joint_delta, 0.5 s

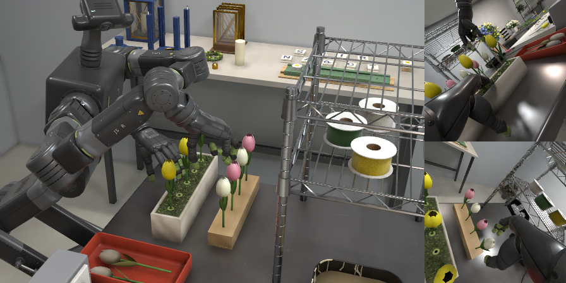R joints -43 104 90 81 104 -91 -16, 470 -476 217, 3 -1 -100, 90 44 2, 56, tips 15 11 124, 24 82 126, 6 82 125, -10 40 66, -21 39 60. L joints 111 -21 -92 104 33 -78 94, 323 -311 55, 34 -31 -89, -65 61 -46, 96, tips 15 12 123, 21 -108 123, 4 -106 125, -13 -107 122, -28 -104 102. Torso joints 182. Camera 577 -1494 840, -9 87 -49, 99 10 0

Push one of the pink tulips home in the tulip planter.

R479565461528478569629500t500501501i500500500m500500500r500500499l500500500 L499499500497505501498500t500500500i501498499m500503501
